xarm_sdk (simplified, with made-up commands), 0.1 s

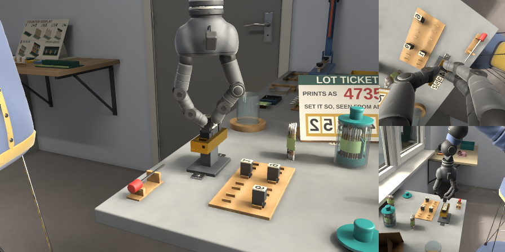R 595 59 127, 1 0 -100, -99 -15 -1, 9, tips 0 -16 176, 15 12 176, -15 18 178. Camera 669 -583 311, -16 94 -31, 99 16 -2
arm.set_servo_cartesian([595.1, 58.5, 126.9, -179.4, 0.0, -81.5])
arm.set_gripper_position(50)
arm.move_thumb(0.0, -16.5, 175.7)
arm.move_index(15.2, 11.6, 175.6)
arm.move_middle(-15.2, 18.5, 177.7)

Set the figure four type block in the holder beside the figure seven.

arm.set_servo_cartesian([590.0, 60.3, 119.7, -180.2, 0.2, -81.0])
arm.set_gripper_position(0)
arm.move_thumb(0.0, -12.1, 173.2)
arm.move_index(15.2, 11.4, 175.7)
arm.move_middle(-15.2, 10.6, 174.8)
